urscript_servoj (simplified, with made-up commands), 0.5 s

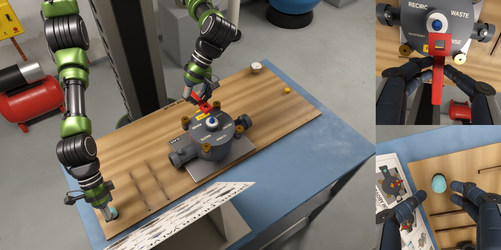R joints 20 26 50 14 -38 158, 639 -410 87, -1 0 -100, -99 11 1, 36, tips 0 -27 145, 12 26 147, -12 26 146. L joints -20 14 91 36 -86 118, 525 -11 223, 0 1 -100, 7 -100 -1, 13, tips 0 15 145, 12 -15 147, -12 -14 147. Torso joints 811. Base. Camera 1060 -338 903, -54 28 -79, 52 86 -5
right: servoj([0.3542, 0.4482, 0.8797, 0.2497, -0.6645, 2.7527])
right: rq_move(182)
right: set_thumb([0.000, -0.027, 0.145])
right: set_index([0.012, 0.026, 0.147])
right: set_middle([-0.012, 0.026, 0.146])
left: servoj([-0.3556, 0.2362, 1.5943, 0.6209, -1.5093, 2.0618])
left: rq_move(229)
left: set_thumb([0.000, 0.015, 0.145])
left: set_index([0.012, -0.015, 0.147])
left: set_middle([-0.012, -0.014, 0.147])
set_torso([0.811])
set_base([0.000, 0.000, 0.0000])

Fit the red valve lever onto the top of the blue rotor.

right: servoj([0.3548, 0.4472, 0.8814, 0.2509, -0.6654, 2.7519])
right: rq_move(181)
right: set_index([0.012, 0.027, 0.147])
right: set_middle([-0.012, 0.026, 0.147])
left: servoj([-0.3688, 0.3073, 1.4825, 0.6500, -1.5172, 1.9736])
left: rq_move(255)
left: set_thumb([0.000, 0.003, 0.140])
left: set_index([0.012, -0.004, 0.142])
left: set_middle([-0.012, -0.004, 0.143])
